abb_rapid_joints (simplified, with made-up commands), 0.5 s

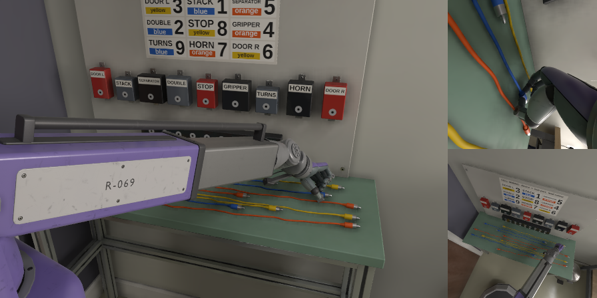R joints 8 72 238 -30 -27 -14, 859 -168 800, 13 -59 -80, 97 25 -2, 0, tips 18 36 103, 19 60 103, 6 35 84, -9 31 76, -18 32 68. Torso joints 692. Base. Camera -33 -403 1367, 76 49 -42, 54 -84 -1
MoveAbsJ [7.5,72.2,237.5,-29.8,-27.2,-13.9], v10, fine, tool0;
g_MoveTo 0.0;
Set_thumb [17.6,35.9,103.3];
Set_index [18.8,60.0,103.1];
Set_middle [6.3,34.9,84.2];
Set_ring [-8.6,30.8,76.0];
Set_little [-17.6,31.6,67.7];
Set_torso [691.6];
Set_base [0.0,0.0,0.0];

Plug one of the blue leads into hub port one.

MoveAbsJ [7.5,72.0,237.8,-29.9,-27.2,-13.9], v10, fine, tool0;
g_MoveTo 0.4;
Set_thumb [18.7,45.4,98.4];
Set_index [20.9,49.5,98.9];
Set_middle [6.4,32.2,76.8];
Set_ring [-8.4,29.0,69.1];
Set_little [-15.5,29.6,59.8];
Set_base [0.0,0.1,0.0];
